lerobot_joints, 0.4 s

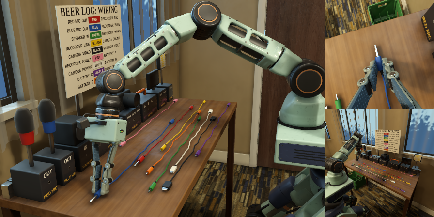R joints -8 57 43 77 -24 46 -41, 528 423 24, -1 35 -94, 100 -1 -1, 14. Torso joints 280. Base. Camera 87 1077 480, 35 -89 -30, -93 -35 -3
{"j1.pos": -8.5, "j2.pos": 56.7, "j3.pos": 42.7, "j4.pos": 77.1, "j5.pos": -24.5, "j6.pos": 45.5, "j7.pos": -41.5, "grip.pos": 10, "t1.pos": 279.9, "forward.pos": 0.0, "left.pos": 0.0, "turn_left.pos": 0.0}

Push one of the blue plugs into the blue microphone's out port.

{"j1.pos": -9.6, "j2.pos": 51.6, "j3.pos": 40.3, "j4.pos": 79.2, "j5.pos": -22.4, "j6.pos": 44.3, "j7.pos": -32.2, "grip.pos": 0, "t1.pos": 279.9, "forward.pos": 0.0, "left.pos": 0.0, "turn_left.pos": 0.0}
